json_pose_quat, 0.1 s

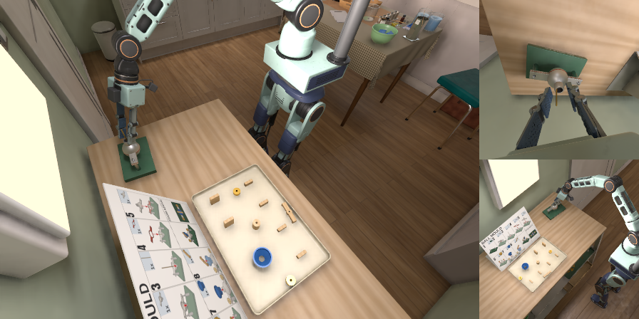R 738 5 129, 38 17 -91, -40 92 1, 36. Base. Camera 698 635 695, -33 -49 -80, -85 53 3
{"arm": {"position": [0.738, 0.005, 0.129], "rotation": [0.209, -0.197, 0.957, 0.047], "gripper": 0.036}, "base": [0.000, 0.000, 0.000]}

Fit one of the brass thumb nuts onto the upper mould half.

{"arm": {"position": [0.725, 0.000, 0.162], "rotation": [0.208, -0.197, 0.957, 0.048]}}
